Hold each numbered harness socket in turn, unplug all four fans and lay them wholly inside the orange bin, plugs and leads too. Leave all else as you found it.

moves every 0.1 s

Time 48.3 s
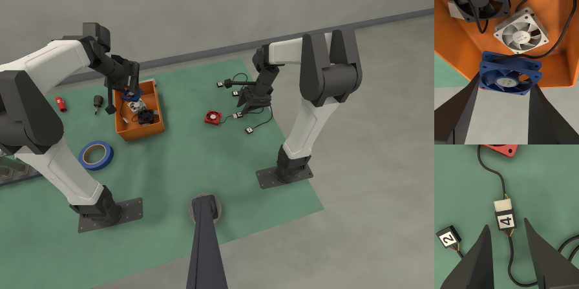C562 R521650371473596497473495596040 L414638380510589544403499525059

R502526502499502501500 L504551517501499501500
R501525501 L503536513502499501500
R501521500498503501500 L501526510502499502500
R500517500 L500521506501499502500
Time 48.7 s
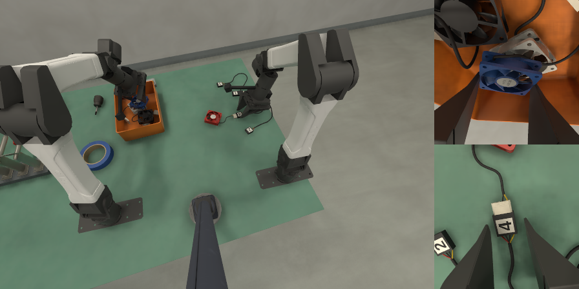C562 R521656371474596496473496596040 L414650383510590543403499525059

R500515500498502501460 L500520502499499502512
R500513499
hold
hold
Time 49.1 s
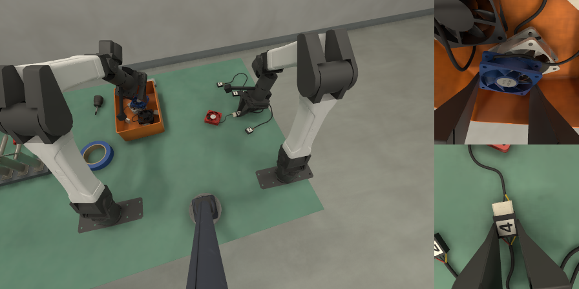C562 R521657372473596498474494596023 L414651384510589544403499525059

hold
hold
R501510495 L500512497
R501503495 L500498495497499501500
